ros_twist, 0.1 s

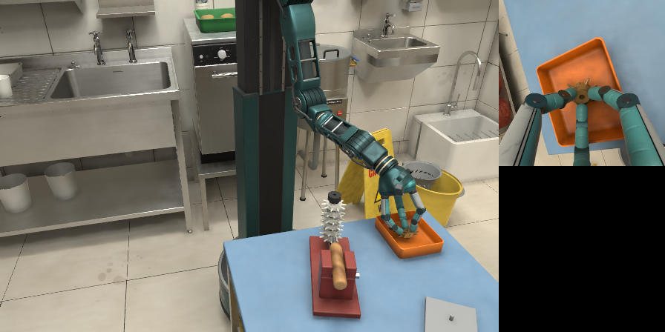R 630 62 896, 47 6 -88, -78 -43 -45, 20, tips 0 -17 153, 17 10 153, -16 9 153. Base. Camera 1275 -638 1591, -80 33 -50, 39 92 -2

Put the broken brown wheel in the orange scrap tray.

twist: {linear: {x: 0.000, y: 0.000, z: 0.000}, angular: {x: 0.00, y: 0.00, z: 0.00}}
gripper: {position: 0.019}
thumb: {thumb_x: 0.000, thumb_y: -0.050, thumb_z: 0.010}
index: {index_x: 0.050, index_y: 0.030, index_z: 0.015}
middle: {middle_x: -0.055, middle_y: 0.030, middle_z: 0.015}
cmd_vel: {linear: {x: 0.000, y: 0.000}, angular: {z: 0.00}}
